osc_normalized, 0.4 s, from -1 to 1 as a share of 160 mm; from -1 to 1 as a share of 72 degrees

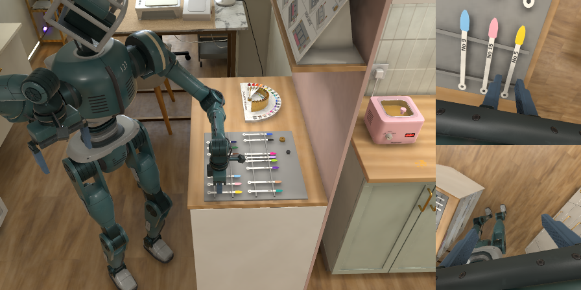R 375 -300 506, 0 0 -100, 0 -100 0, 110. L 447 174 45, 0 0 -100, 71 -71 0, 24. Base. Camera 1137 -554 1191, -51 53 -68, 73 68 -1

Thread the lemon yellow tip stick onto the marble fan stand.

[0.000, 0.000, 0.000, 0.000, 0.000, 0.000, -1.00, 0.007, 0.001, -0.091, 0.000, 0.000, 0.000, 0.64, 0.000, 0.000, 0.000]
